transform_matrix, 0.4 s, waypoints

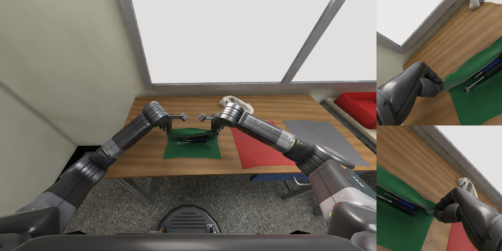R 490 -138 926, -6 0 -100, 100 2 -6, 0, tips 15 40 125, 22 51 126, 4 48 126, -13 47 121, -27 49 110. L 489 99 930, -6 1 -100, -100 4 6, 0, tips 13 -42 124, 19 -50 126, 4 -50 125, -13 -47 122, -28 -49 109. Base. Head 0 49. Camera 74 0 1444, 65 0 -76, 0 -100 0
right matrix: -0.022 0.998 -0.056 0.490 1.000 0.022 -0.001 -0.138 0.000 -0.056 -0.998 0.926; gripper: 0.000; thumb: 0.015 0.040 0.125; index: 0.022 0.051 0.126; middle: 0.004 0.048 0.126; ring: -0.013 0.047 0.121; little: -0.027 0.049 0.110
left matrix: -0.042 -0.997 -0.060 0.489 -0.999 0.041 0.008 0.099 -0.006 0.061 -0.998 0.930; gripper: 0.000; thumb: 0.013 -0.042 0.124; index: 0.019 -0.050 0.126; middle: 0.004 -0.050 0.125; ring: -0.013 -0.047 0.122; little: -0.028 -0.049 0.109
base: 0.000 0.000 0.000
head: -0.001 0.849

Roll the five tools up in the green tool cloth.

right matrix: -0.021 0.991 -0.129 0.532 1.000 0.022 0.000 -0.139 0.003 -0.129 -0.992 0.945; thumb: 0.017 0.064 0.115; index: 0.019 0.037 0.120; middle: 0.005 0.041 0.122; little: -0.027 0.050 0.110
left matrix: -0.042 -0.991 -0.125 0.534 -0.999 0.041 0.009 0.098 -0.004 0.125 -0.992 0.954; thumb: 0.017 -0.065 0.114; index: 0.019 -0.038 0.121; middle: 0.004 -0.045 0.123; little: -0.028 -0.050 0.109
